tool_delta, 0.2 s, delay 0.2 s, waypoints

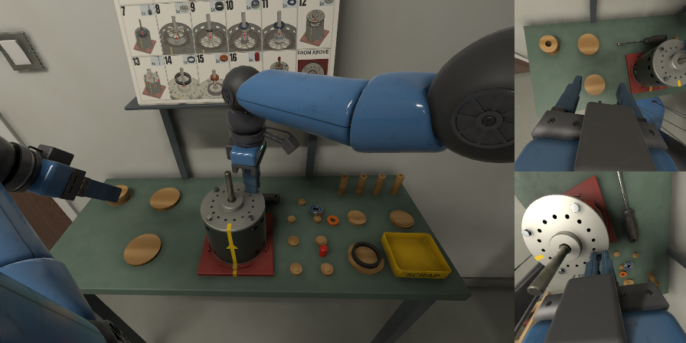R -29 374 405, 0 100 0, 25 0 97, 9. L -321 304 332, 20 82 54, 94 0 -34, 66. Base. Camera 1314, -3 64 77, 100 5 0

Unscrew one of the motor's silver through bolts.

R500500500500500393491 L500500499 B500500500
